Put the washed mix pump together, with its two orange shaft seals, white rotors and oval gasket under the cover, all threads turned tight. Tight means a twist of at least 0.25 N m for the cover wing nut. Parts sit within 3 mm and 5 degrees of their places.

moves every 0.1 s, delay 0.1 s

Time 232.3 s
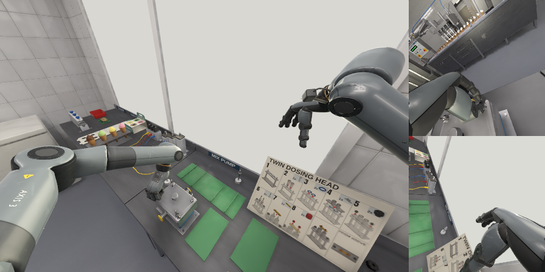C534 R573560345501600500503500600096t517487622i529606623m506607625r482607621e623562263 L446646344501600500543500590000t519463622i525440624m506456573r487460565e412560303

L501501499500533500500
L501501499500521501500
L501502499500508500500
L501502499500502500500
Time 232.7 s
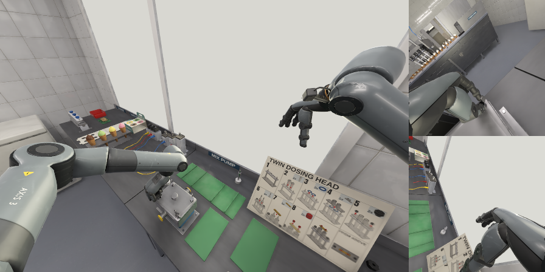C534 R573560345500600500503500600096t517487622i529606623m506607625r482607621e623562263 L446646344500600500574500568000t520463622i525439625m506456573r487460566e412558303

hold
L502502499500498500500t497504501
L502502499501485500500t497505501i500499500
L502501500501472500500t497508501i500497500m500500501r500500501
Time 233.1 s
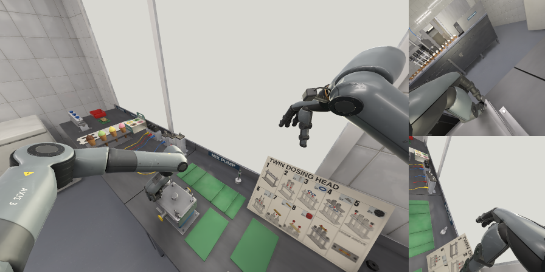C534 R573560345500600501503499600096t517487622i529606623m506607625r482607621e623562263 L446646344500600500571500570000t520463622i525439625m506456573r487460566e412558303

L502498500500466500500t497510501i500495500e500503500
L502494501500465501500t498509501m500500501
L500489502500468501500
L500486501500472500500t500502500
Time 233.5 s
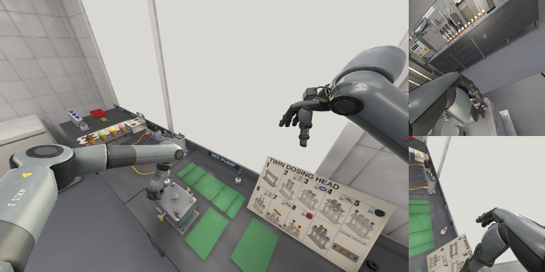C534 R573560345500600500503500600096t517487622i529606623m506607625r482607621e623562263 L447643344499600500524500597011t516473624i525434625m506456575r487460566e411559302

L499485500500481499500e492491496
L499485500500487500500
L500484500500484500500
L501483500500478500500
